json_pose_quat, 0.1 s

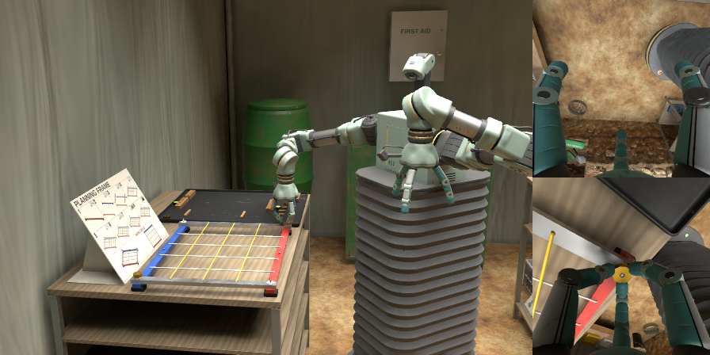R 394 -288 56, 0 0 -100, -86 52 0, 20, tips 0 -18 145, 17 9 145, -13 9 145. L 383 417 327, 0 0 -100, 0 -100 0, 142, tips 0 82 147, 71 -41 147, -71 -41 147. Base. Camera 1287 1457 743, -41 -88 -26, -90 43 -2
{"right": {"position": [0.394, -0.288, 0.056], "rotation": [0.001, 0.491, -0.871, 0.000], "gripper": 0.020, "thumb": [0.000, -0.018, 0.145], "index": [0.017, 0.009, 0.145], "middle": [-0.013, 0.009, 0.145]}, "left": {"position": [0.383, 0.417, 0.327], "rotation": [0.001, 1.000, 0.000, -0.001], "gripper": 0.142, "thumb": [0.000, 0.082, 0.147], "index": [0.071, -0.041, 0.147], "middle": [-0.071, -0.041, 0.147]}, "base": [0.000, 0.000, 0.000]}

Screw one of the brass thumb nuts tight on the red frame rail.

{"right": {"position": [0.394, -0.288, 0.057], "rotation": [0.001, 0.257, -0.967, 0.000], "gripper": 0.005, "thumb": [0.000, 0.006, 0.131], "index": [-0.014, -0.010, 0.121], "middle": [0.018, -0.004, 0.123]}, "left": {"position": [0.382, 0.417, 0.327], "rotation": [0.000, 1.000, 0.000, -0.001]}}
